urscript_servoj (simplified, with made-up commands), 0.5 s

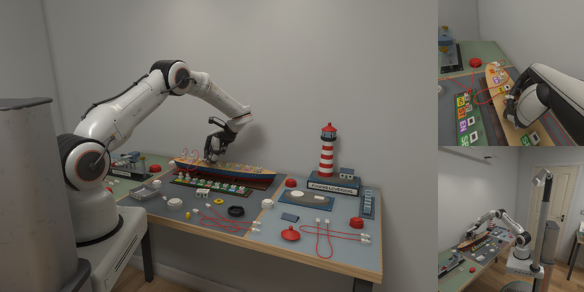R joints 32 55 65 -111 -73 126, 722 -206 61, -14 33 -93, 91 41 0, 0, tips 25 51 153, 26 79 156, 9 64 89, -14 61 79, -31 59 72. Torso joints 554. Base. Camera -574 -410 534, 95 11 -29, 11 -99 -2
servoj([0.5548, 0.9665, 1.1392, -1.9420, -1.2752, 2.2071])
rq_move(255)
set_thumb([0.025, 0.051, 0.153])
set_index([0.026, 0.079, 0.156])
set_middle([0.009, 0.064, 0.089])
set_ring([-0.014, 0.061, 0.079])
set_little([-0.031, 0.059, 0.072])
set_torso([0.554])
set_base([0.000, 0.000, 0.0000])

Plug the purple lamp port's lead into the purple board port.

servoj([0.5878, 1.1667, 0.8492, -1.7954, -1.5957, 2.4891])
set_thumb([0.025, 0.055, 0.152])
set_index([0.027, 0.075, 0.154])
set_ring([-0.015, 0.061, 0.079])
set_little([-0.030, 0.059, 0.072])
